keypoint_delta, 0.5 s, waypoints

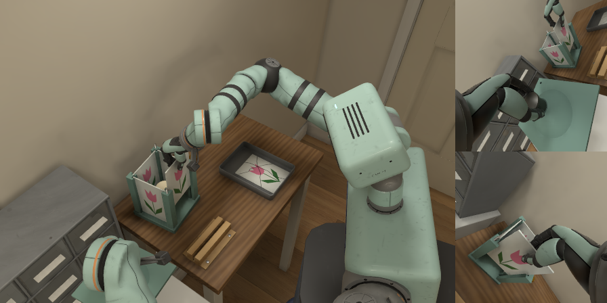R -130 776 691, 3 100 7, -90 0 44, 0, tips 12 33 105, 18 46 105, 4 45 106. L -211 729 384, 0 100 1, 53 0 -85, 25, tips 13 -20 105, 18 -58 106, 3 -57 107. Base. Camera 990, 0 72 69, 100 0 0

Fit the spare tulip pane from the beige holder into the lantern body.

R500560500505500498497500502t500503499i500498499m500498498 L500499500492501513508501487t500495499i500503499m500502499 B500500500
